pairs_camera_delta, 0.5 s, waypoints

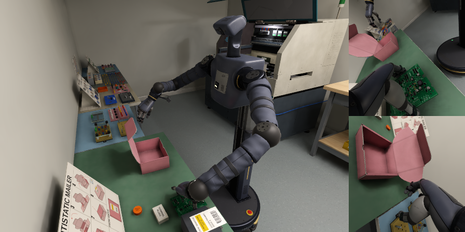R -196 17 1268, -28 75 59, -50 41 -76, 50, tips 15 14 124, 23 79 125, 7 79 125, -10 40 66, -21 39 60. L 65 379 867, 3 87 49, 38 45 -81, 96, tips 14 15 121, 21 -101 125, 3 -97 129, -13 -99 124, -35 -118 92. Base. Camera 1613, -5 -89 -45

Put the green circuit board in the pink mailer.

R: position x=+0 y=+0 z=+0 grip=-1 thumb thumb_x=+0 thumb_y=+0 thumb_z=+0 index index_x=+0 index_y=+0 index_z=+0 middle middle_x=+0 middle_y=+0 middle_z=+0 ring ring_x=+0 ring_y=+0 ring_z=+0 little little_x=+0 little_y=+0 little_z=+0 | L: position x=-2 y=-19 z=-6 rotation rx=+0.0 ry=+0.0 rz=+0.0 grip=-14 thumb thumb_x=-1 thumb_y=-7 thumb_z=+1 index index_x=+0 index_y=+5 index_z=+1 middle middle_x=+1 middle_y=+8 middle_z=+0 ring ring_x=+0 ring_y=+5 ring_z=+1 little little_x=+0 little_y=+0 little_z=+0 | base forward=+0 left=+0 turn_left=+0.0
